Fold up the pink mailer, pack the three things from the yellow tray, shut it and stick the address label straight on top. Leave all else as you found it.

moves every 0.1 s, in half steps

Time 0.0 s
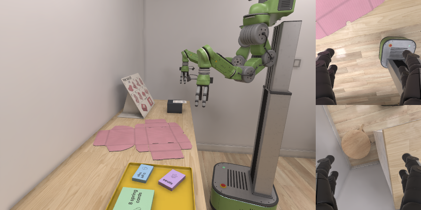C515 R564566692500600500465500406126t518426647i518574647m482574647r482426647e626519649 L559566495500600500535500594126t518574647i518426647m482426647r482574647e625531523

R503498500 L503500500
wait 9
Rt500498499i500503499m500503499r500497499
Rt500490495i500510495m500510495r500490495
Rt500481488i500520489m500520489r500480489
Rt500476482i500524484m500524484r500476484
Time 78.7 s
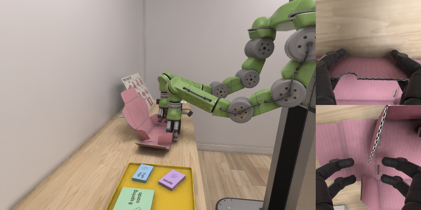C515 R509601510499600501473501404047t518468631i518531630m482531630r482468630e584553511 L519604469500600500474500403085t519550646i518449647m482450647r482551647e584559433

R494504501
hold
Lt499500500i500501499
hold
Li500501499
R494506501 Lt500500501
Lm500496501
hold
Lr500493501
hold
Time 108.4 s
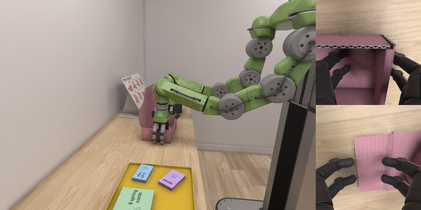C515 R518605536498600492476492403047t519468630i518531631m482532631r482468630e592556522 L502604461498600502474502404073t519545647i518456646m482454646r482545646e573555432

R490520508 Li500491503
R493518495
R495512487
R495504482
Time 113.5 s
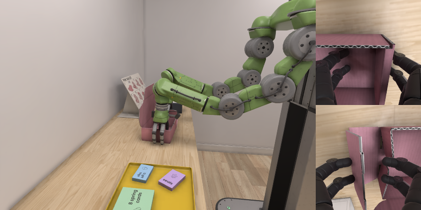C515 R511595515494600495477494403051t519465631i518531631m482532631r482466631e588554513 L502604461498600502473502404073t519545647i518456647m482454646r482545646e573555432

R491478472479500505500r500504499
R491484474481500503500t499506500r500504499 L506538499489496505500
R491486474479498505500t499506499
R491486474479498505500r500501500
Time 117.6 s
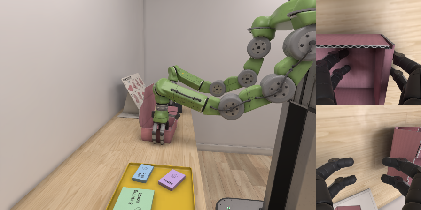C515 R517591541485592463480461410048t519468631i518531631m482532631r482469630e592554531 L502604461498600502474501404074t519545647i518455646m482454646r482545646e573555432

R491534472498500499500
R485508451497500500500 Li500486502
R482496439493500503500
R479494436488500504500
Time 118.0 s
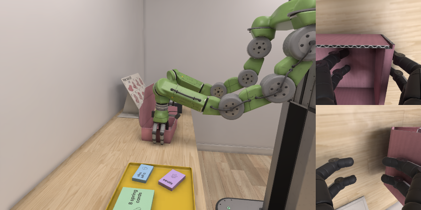C515 R515595531485591461481458411048t519468631i518531631m482532631r482469630e592557528 L502604461498600502474502404074t519545647i518455647m482454646r482545646e573555432

R480496435485500504500 L506538499i500485502
R480496435485500504500 L506538499
R481498436488500504500 Li500485501
R480500437
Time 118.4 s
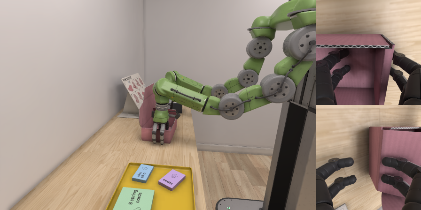C515 R511593517483586452482449416047t519468631i518531630m482532631r482469630e592559524 L502604461498600502474502404074t519545647i518455647m482454646r482545646e573555432

R481502443504500498500i500501500
R484502453515500496500i500502501
R487506462523502494500i500505502
R491508472525502493500i500504502
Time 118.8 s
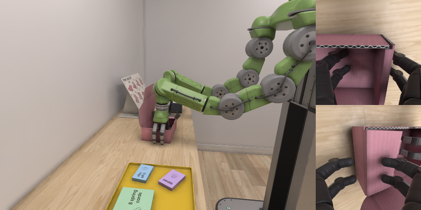C515 R508593506485590460481458412047t519468631i518531629m482532631r482469630e590558519 L502604461498600502474501404074t519545647i518455646m482454646r482545646e573555432

R494510484525502493500i500503502
R496516495525500493500
R497518498523500492500i500502502
R497518498522502493500
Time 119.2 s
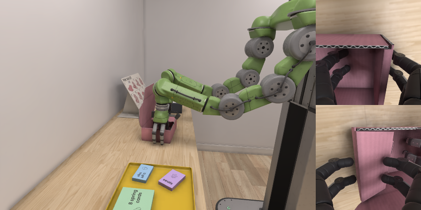C515 R508595504490597477478475406049t519468631i518533631m482532631r482469630e587556514 L502604461498600502474501404075t519545647i518454646m482454646r482545646e573555432

R497518500523502494500i500501501
R497520500525502493500
R497518500522500493500i500499500
R497514500515500496500
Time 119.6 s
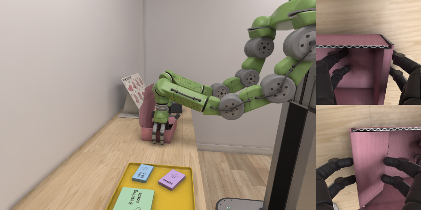C515 R508599504494600494476493403050t519468631i518534631m482532631r482469630e586555510 L502604461498600502474501404075t519545647i518454646m482454646r482545646e573555432

R498508503508500499500
R498506503i500499500
Ri500498500
hold
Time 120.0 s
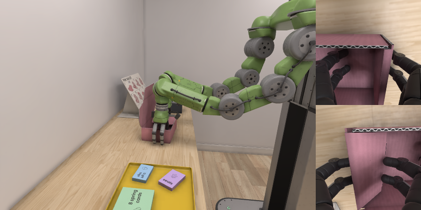C515 R508600504495600498476497403049t519468631i518533631m482532631r482469630e586555509 L502604461498600502474501404075t519545647i518454646m482454646r482545646e573555432

hold
Ri500499500r500500501
Li500487502
R499506502
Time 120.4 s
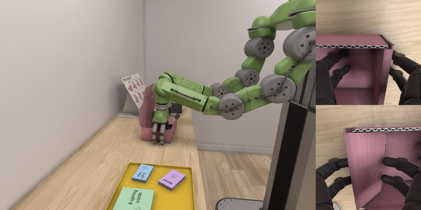C515 R508600504495600498476497403048t519468631i518532631m482532631r482468631e586555509 L502604461498600502474501404075t519545647i518454646m482454646r482545646e573555432

Ri500499500e500492500
hold
hold
hold
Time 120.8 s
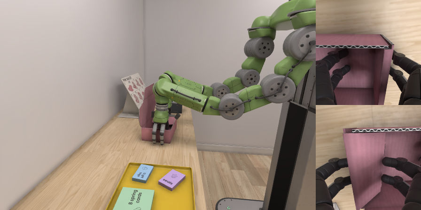C515 R508600504495600498476496403047t519468631i518531631m482532631r482468631e586555509 L502604461498600502474502404075t519545647i518454646m482454646r482545646e573555432

R495504507503500509500t500505500m500495500r500505500
R495506511508500520500
R494506513509500528500m500495500r500499500
R494508515510500531500t500501499m500499499r500501499 Li500487503
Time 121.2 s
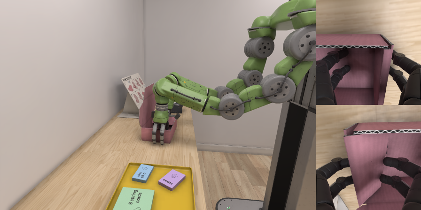C515 R507600506479598503477498403045t519472631i518534631m482528631r482470631e592559509 L502604461498600502474502404075t519545647i518454646m482454646r482545646e573555432

R492508514512502532500t500503498i500493498m500495498r500506497
R491508513512502532500
R490508515513502534500t500503499i500490497m500495498r500506498
R490506515513502534500i500490497m500496499r500504499 Li500488502
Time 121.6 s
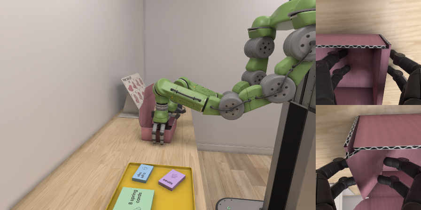C515 R505601508456589512476501403041t519475629i518532630m482523628r482477628e604567508 L502604461498600502474502403076t519545647i518453647m482454646r482545646e573555432

R489504512513502534500t500502499i500489497m500497499r500503499
R489504509512504532500t500504499i500489497m500496499r500505499
R490506508511504530500t500505499i500490498m500495499r500505499 Li500490501
R493510507511502527500i500491498m500495499r500505499
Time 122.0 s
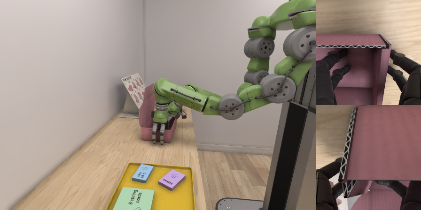C515 R503601509438576519473503404030t519480628i518525628m482519627r482482627e615572508 L502604461498600502474502403076t519545647i518453647m482454646r482545646e573555432

R493516510508502523500t500504500i500491498m500495499r500505499 Li500491501
R494520508507502517500t500497502i500498502m500505503r500495503
R495518507i500499504 Li500492502
Rr500493503
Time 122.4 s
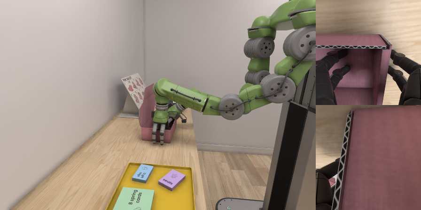C515 R503603509431568523472504404030t519478630i518525630m482521630r482479630e620574508 L502604461498600502474502403076t519545647i518453646m482454646r482545646e573555432

Li500493502
Ri500497502
Rt500504500i500499500m500498500r500503500
Rt500506500m500495500r500505500 Li500493503
Rt500505500 Li500494503
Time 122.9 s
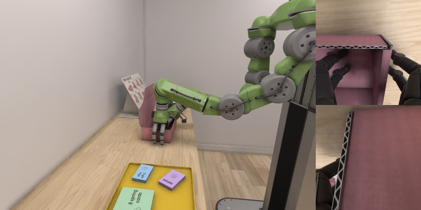C515 R503603509431569523472504404028t519481630i518525632m482521630r482479630e620574508 L502604461498600502474502403076t519545647i518453646m482454646r482545646e573555432

Ri500499499m500495500r500505500
Rm500495500r500505500
Rt500501500m500495500r500505500 Li500494503
Rt500502500m500501500r500505500
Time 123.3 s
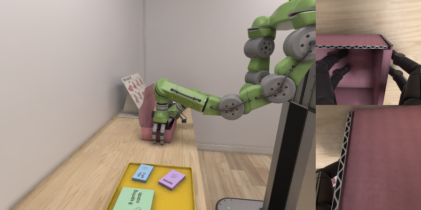C515 R503603509431568523472504404026t519483630i518525631m482517631r482485631e620574508 L502604461498600502474502403075t519545647i518454646m482454646r482545646e574555432

Rt500502501i500499500m500501500r500499500
Rt500503501r500499500
Rt500498500m500499500r500501500 Li500495503
Rt500503497i500490496m500491496r500510496
Rt500509494i500481491m500483491r500518490
Rt500513491i500476487m500478486r500522485
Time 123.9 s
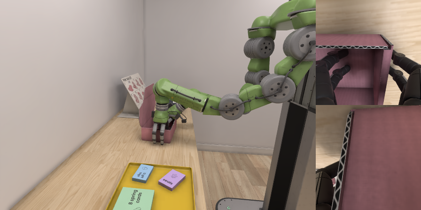C515 R503603509431569523471504404022t519485630i518523630m482516630r482486630e620574508 L502604461498600502474502403075t519545647i518454646m482454646r482545646e574555432

Rt499511493i500481490
Rm500481487
R498506503499496502500m500482488 Li500496504
Ri500485492r500520487
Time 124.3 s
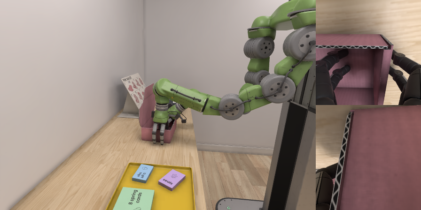C515 R503603510432569525470505405015t518487629i518518629m482514630r482488630e620574508 L502604461498600502474502403075t519545647i518454646m482454646r482545646e574555432

R498508503t501510494i500486492
R498512503
R497518505
R497522505
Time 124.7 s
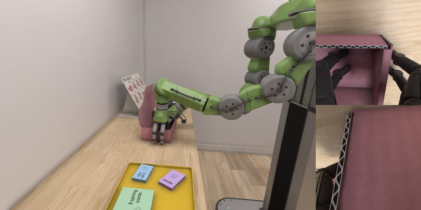C515 R503603510431568525470505405014t519487629i518518629m482514630r482488630e620573508 L502604461498600502474502403075t519545647i518454647m482454646r482545646e573555432

R497528505 Li500496502
R497532505t500509495i500488493m500483489r500519488
R497534505i500487491r500518488
R497538505 L506540499
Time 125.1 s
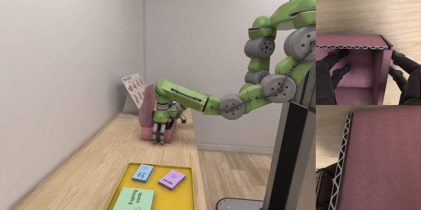C515 R503603510432569525470505405013t519487629i518516629m482513629r482488629e619573508 L502604461497600502475501403075t519545647i518454647m482454646r482545646e573555432

R498540503 L506542499
R498542503
R498544503
R498546503t500508495i500490494m500485490r500518489
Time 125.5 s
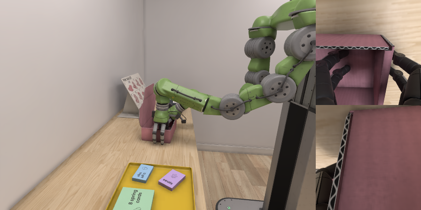C515 R503603510432569526469505405010t519488628i518514627m482512629r482488629e619573508 L502604461497600502475501403074t519545647i518455646m482454646r482545646e573555432

R498548503
R498550503
R498550503
R498550503 L504542498
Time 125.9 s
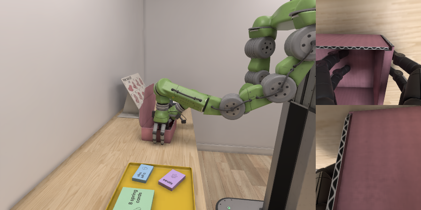C515 R503604510432569526469505405007t519487628i518511625m482510629r482488629e618573508 L502604461497600502475501403074t519545647i518455646m482454646r482545646e573555432

R498550503i500495497r500517490
Li500496503
hold
hold
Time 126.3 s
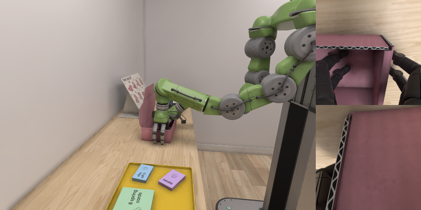C515 R503604510433569526469506405006t519488628i518509625m482509628r482488629e618573508 L502604461497600502475502403074t519545647i518455646m482454646r482545646e573555432

hold
R498550503t500504498i500498499m500494496r500509496
R498550506t500499500i500500501m500499500r500501500
R498552506i500501500m500501500r500499500
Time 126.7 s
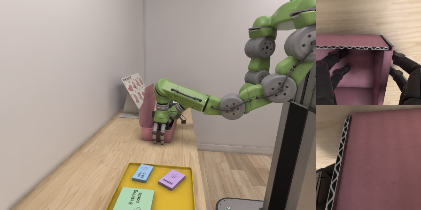C515 R503604510433569526469506405006t519486628i518509625m482509628r482487629e618573508 L502604461497600502475502403075t519545647i518454646m482454646r482545646e573555432

Rt500499500i500503501m500503501r500499500
Rt500499499i500503500m500504500r500500499
Rm500503500 Li500497503
Ri500503500
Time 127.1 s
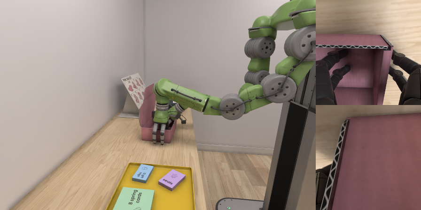C515 R503605509434571524470505405011t519483628i518510624m482512628r482484629e618573508 L502604461497600503475502403075t519545647i518454646m482454646r482545646e573555432

Ri500503501 Li500498503
hold
Rr500503499
R498538510500494510500t499500502i500505507m500500502r500499501
R498528510498492510500i500502507m500498502
R498518510498490510500t500500502m500497502r500499501
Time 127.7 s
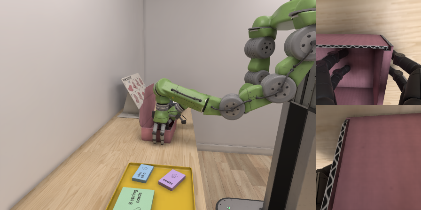C515 R503605509434571523471504404012t518482630i518511625m482513630r482483630e618573508 L502604461497600503475502403075t519545647i518454646m482454646r482545646e573555432

R495506511496490512500i500501505m500496501
R495498511495488511500i500500504m500495500 Li500499503
R496498509i500498502m500495500 L507526497
Ri500496501m500495500 L506510499
